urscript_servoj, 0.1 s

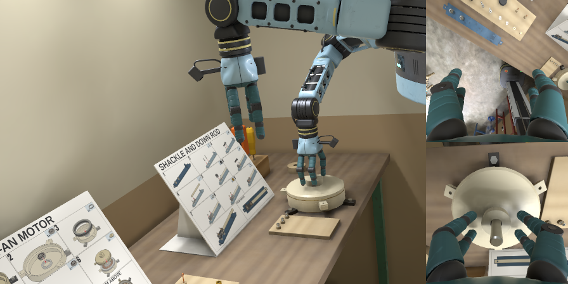R joints 64 75 -103 122 61 -62 -3, 327 -294 90, 0 1 -100, 53 85 1, 65, tips 19 -41 131, 19 41 131, -19 40 131, -19 -46 131. L joints 112 44 -97 75 -77 102 -59, 544 278 435, 0 0 -100, 0 -100 0, 112, tips 19 66 131, 19 -66 131, -19 -66 131, -19 66 131. Torso joints 826. Base. Camera 598 1224 677, 1 -96 -27, -99 3 -16
servoj([1.1090, 1.3165, -1.8013, 2.1293, 1.0690, -1.0742, -0.0601]) # right
rq_move(106) # right
set_thumb([0.019, -0.041, 0.131]) # right
set_index([0.019, 0.041, 0.131]) # right
set_middle([-0.019, 0.040, 0.131]) # right
set_ring([-0.019, -0.046, 0.131]) # right
servoj([1.9474, 0.7743, -1.6992, 1.3082, -1.3458, 1.7717, -1.0309]) # left
rq_move(0) # left
set_thumb([0.019, 0.066, 0.131]) # left
set_index([0.019, -0.066, 0.131]) # left
set_middle([-0.019, -0.066, 0.131]) # left
set_ring([-0.019, 0.066, 0.131]) # left
set_torso([0.826])
set_base([0.000, 0.000, 0.0000])

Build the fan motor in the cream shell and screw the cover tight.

servoj([1.1806, 1.3959, -1.7350, 2.2367, 1.1607, -1.1860, -0.0889]) # right
rq_move(114) # right
set_thumb([0.019, -0.039, 0.131]) # right
set_index([0.019, 0.040, 0.131]) # right
set_ring([-0.019, -0.040, 0.131]) # right
servoj([1.9474, 0.7750, -1.6991, 1.3092, -1.3459, 1.7715, -1.0306]) # left
set_base([0.000, 0.000, 0.0002])
